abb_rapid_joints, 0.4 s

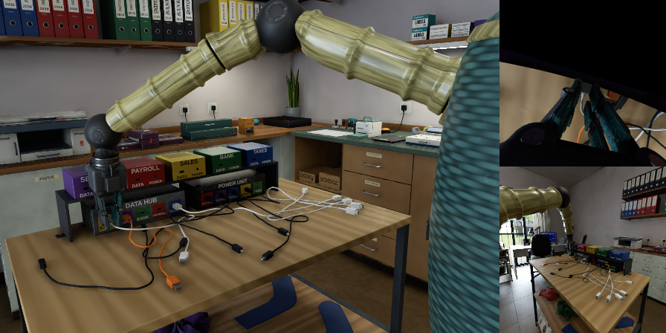R joints 116 0 29 65 -37 -55 55, 944 -6 53, 10 -4 -99, -34 -94 0, 17. Torso joints 608. Base. Camera 132 565 398, 54 -81 -23, -84 -55 -2
MoveAbsJ [116.3,-0.1,29.2,65.3,-36.9,-54.7,54.9], vmax, fine, tool0;
g_MoveTo 16.8;
Set_torso [608.3];
Set_base [0.0,0.0,0.0];

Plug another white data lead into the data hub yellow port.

MoveAbsJ [115.9,-0.2,28.9,64.4,-37.3,-54.1,54.6], vmax, fine, tool0;
g_MoveTo 0.0;
Set_base [0.1,0.0,0.0];
